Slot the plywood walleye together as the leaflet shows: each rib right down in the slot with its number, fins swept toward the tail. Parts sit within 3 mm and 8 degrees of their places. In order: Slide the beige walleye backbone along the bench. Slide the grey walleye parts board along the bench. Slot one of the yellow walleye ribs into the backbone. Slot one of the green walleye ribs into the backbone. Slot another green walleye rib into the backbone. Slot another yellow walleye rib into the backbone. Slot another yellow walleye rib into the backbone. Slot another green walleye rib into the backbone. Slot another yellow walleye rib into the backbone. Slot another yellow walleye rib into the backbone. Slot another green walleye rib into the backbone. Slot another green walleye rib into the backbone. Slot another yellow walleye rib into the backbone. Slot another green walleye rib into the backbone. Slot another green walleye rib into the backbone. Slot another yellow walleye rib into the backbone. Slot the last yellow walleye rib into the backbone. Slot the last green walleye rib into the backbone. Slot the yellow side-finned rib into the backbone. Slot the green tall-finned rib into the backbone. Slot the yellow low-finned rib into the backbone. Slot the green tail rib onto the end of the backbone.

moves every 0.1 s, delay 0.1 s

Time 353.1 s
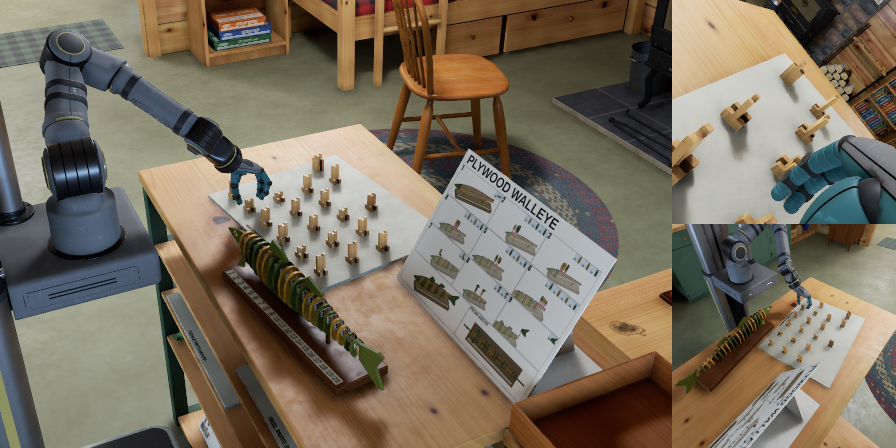C532 R450756680500600500582500557036t513514604i517563605m503564605e364669670

R504511501t500504500m500496500
R507505503t500502500i500499500m500500501
R511502506t500508499i500495499m500498500
R514500508t500499500i500499500m500501500
R516500510t500508499i500495499m500498499
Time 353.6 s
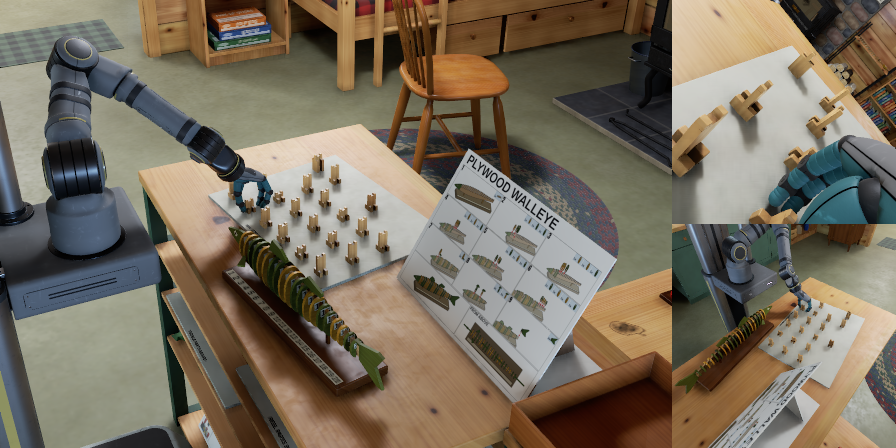C532 R452760682500600500582500557028t513518604i517557605m504560605e367671672

R518500511t501513497i500492498m500496499
R518500511t501518496i500490497m500495499
R518500511t499500501i500505501m500500501
R518499511t499495501i500508501
R518499511i500508502m500503501
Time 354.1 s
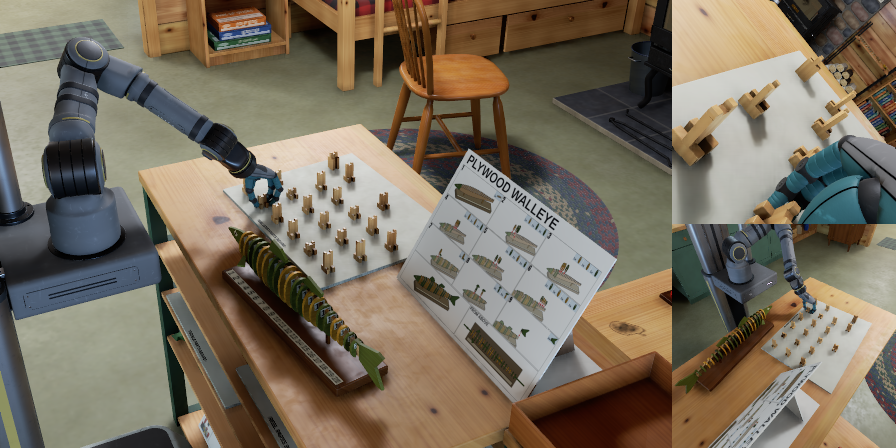C532 R458760686500600500582500557021t514522604i517554604m504557605e372673673

R518499511t499498500i500504501
R518500511i501500500
R517500510t499503500i500499500
R515500509t499504500
R513500507t499506500
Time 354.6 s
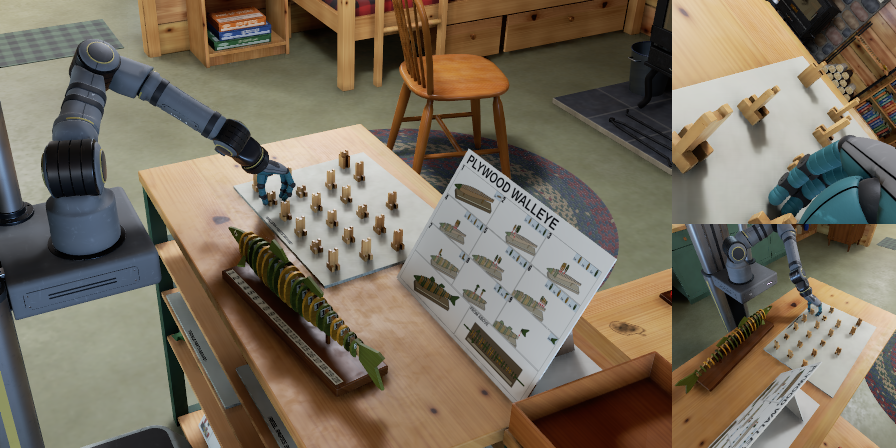C532 R465760690500600500582500557032t513515605i518560605m503559605e378674674

R510500506
R507499504t499507499
hold
Rt500506499
R502500499t500506499
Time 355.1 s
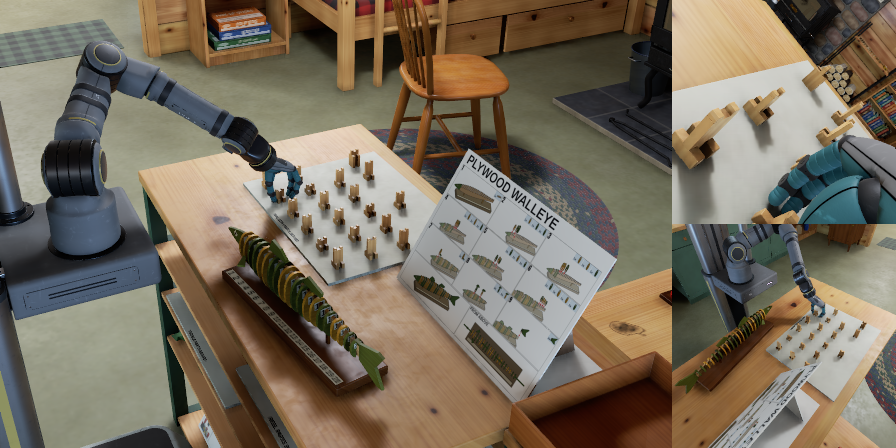C532 R467760693500600500582500557028t512518605i517560606m503559605e379675674

hold
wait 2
Rt500504499
Rt500499499i500504500m500505500
Rt500497499i500505500
Rt500496499m500505500
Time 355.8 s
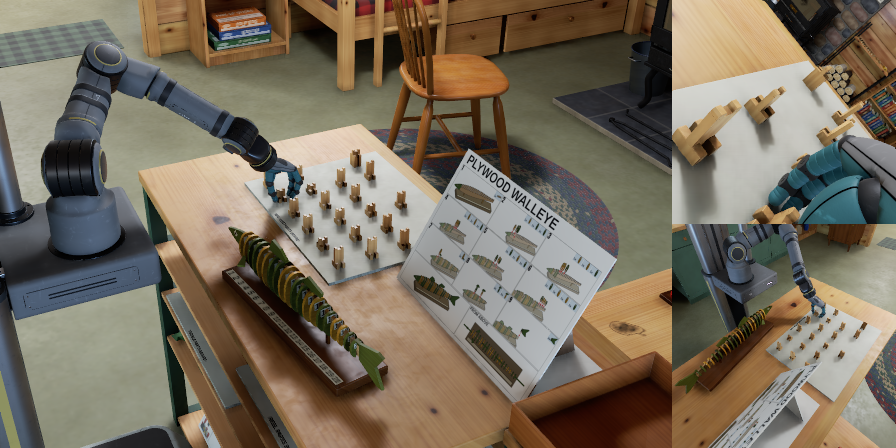C532 R468760692500600500582500557031t513519604i517562606m503562605e380675674

Rt500496500
hold
hold
R500494499
R500483499
R500475499
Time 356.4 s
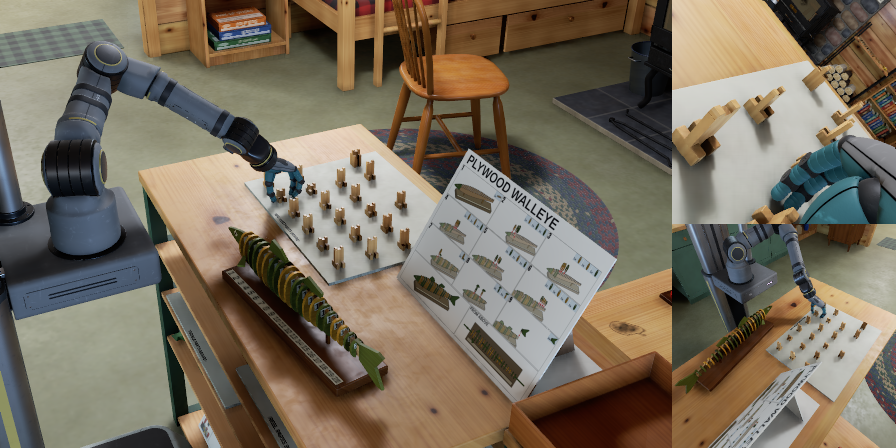C532 R468758692500600500582500557037t512515604i517564606m503565605e379674674

R501472500e493486494
R501477500
hold
hold
hold
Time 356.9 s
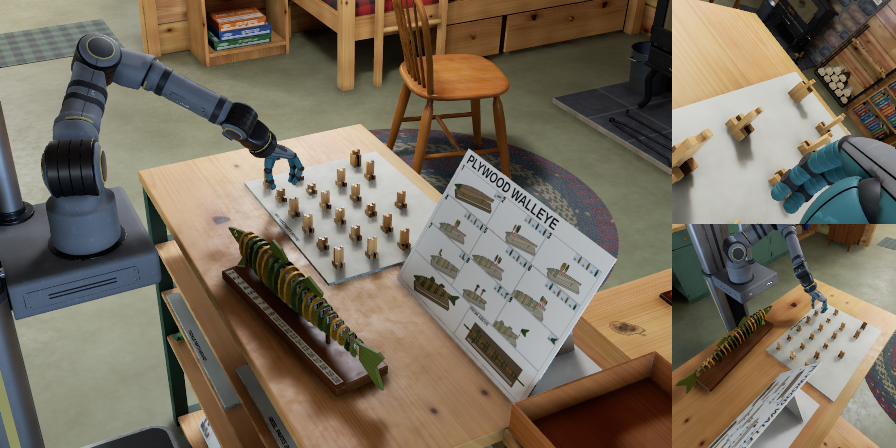C532 R468750692500600500582500557037t512515604i517565606m503565605e378670672

hold
hold
hold
R500500499
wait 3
R501489499
R501476498
R499460498
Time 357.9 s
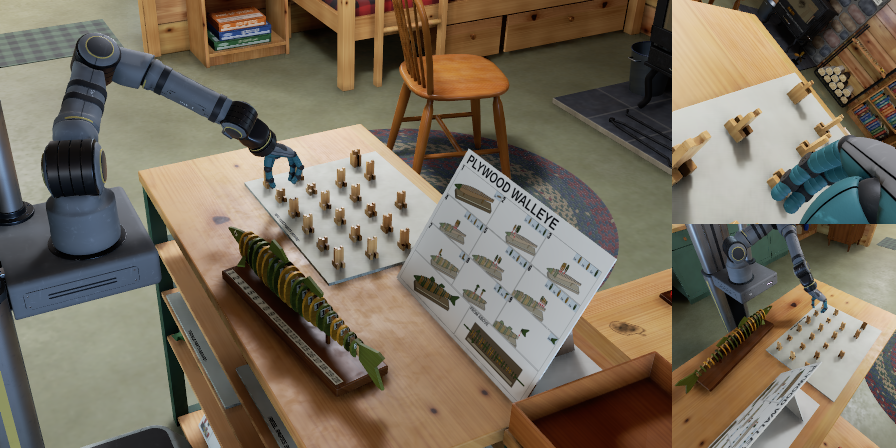C532 R468748692500600500582500557037t512515604i517565606m503565605e377668671

R495450496t500497501i500502500m500502500e484478486
R483449490t500492501i500507500m500507500e473476482
R470454484t500492500e462476478
R458463478e454478474
R454471476e451483473
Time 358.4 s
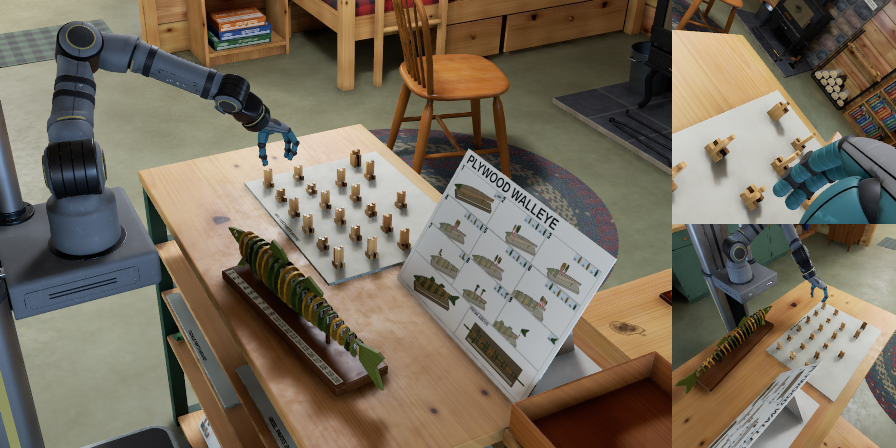C532 R462731690501600500582499557050t512508605i518570606m503571605e366659664

R456478477
R461482480
R468486484
R476489487
R485494491
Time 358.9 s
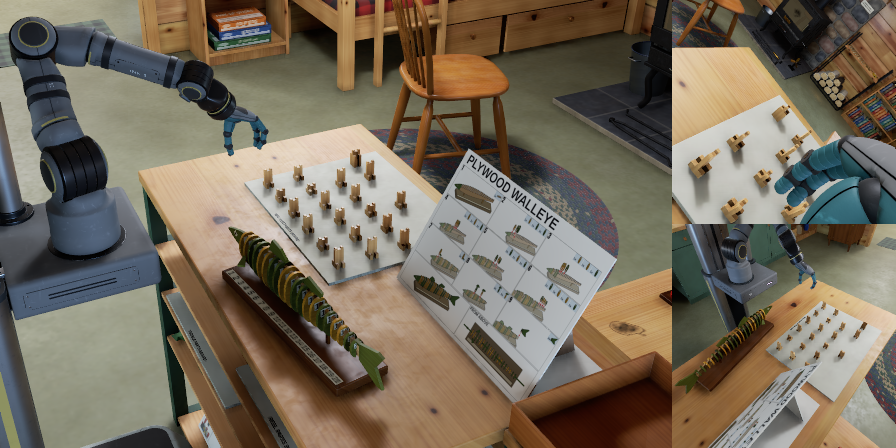C532 R445722681501600500582499557052t512506604i518571606m503572605e350656655

R493497495
hold
hold
hold
hold
